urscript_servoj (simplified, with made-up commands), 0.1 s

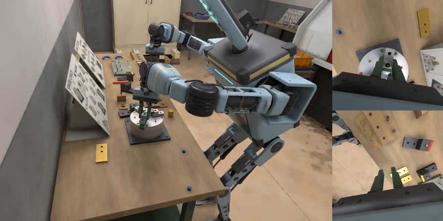R joints 114 84 -67 120 99 -106 -36, 384 -431 182, 0 -1 -100, 95 -31 0, 22. L joints 125 5 -94 81 -95 98 -45, 537 11 112, 13 22 -97, 87 -50 0, 24. Torso joints 382. Base. Camera 714 813 661, -28 -80 -53, -96 28 8
right: servoj([1.9953, 1.4721, -1.1720, 2.0858, 1.7197, -1.8543, -0.6260])
right: rq_move(204)
left: servoj([2.1735, 0.0915, -1.6452, 1.4090, -1.6515, 1.7076, -0.7877])
left: rq_move(199)
set_torso([0.382])
set_base([0.000, 0.000, 0.0000])

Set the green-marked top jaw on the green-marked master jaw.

left: servoj([2.1623, 0.0906, -1.6514, 1.4104, -1.6597, 1.6983, -0.7838])
left: rq_move(211)
set_base([0.000, 0.000, -0.0001])
